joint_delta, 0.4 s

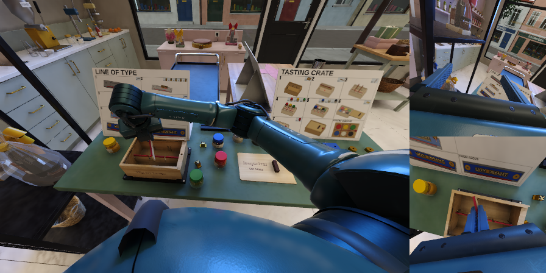R joints 73 4 -72 90 -130 101 74, 493 52 120, 38 1 -93, 3 -100 0, 3. L joints 8 76 71 143 -102 92 44, 300 381 493, 99 10 -7, 11 -99 8, 110. Torso joints 407. Base. Head -19 46. Camera 106 -26 477, 66 -23 -72, -32 -95 0

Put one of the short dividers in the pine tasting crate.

R520450481441501501555497 L500501500498501499500500
